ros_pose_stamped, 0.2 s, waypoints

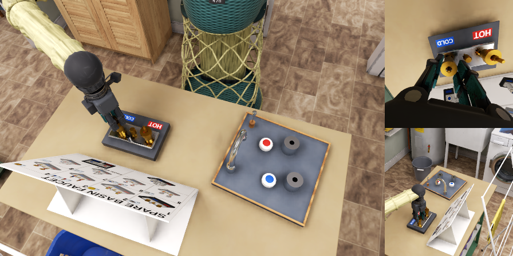R 716 -251 103, -1 0 -100, 61 79 0, 33. Camera 1110 117 834, -47 -14 -87, -17 98 -7
pose: {position: {x: 0.7160, y: -0.2510, z: 0.1031}, orientation: {x: -0.324, y: -0.946, z: 0.001, w: 0.003}}
gripper: {position: 0.0333}

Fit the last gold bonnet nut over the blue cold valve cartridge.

pose: {position: {x: 0.7155, y: -0.2504, z: 0.0997}, orientation: {x: -0.324, y: -0.946, z: 0.001, w: 0.003}}
gripper: {position: 0.0296}
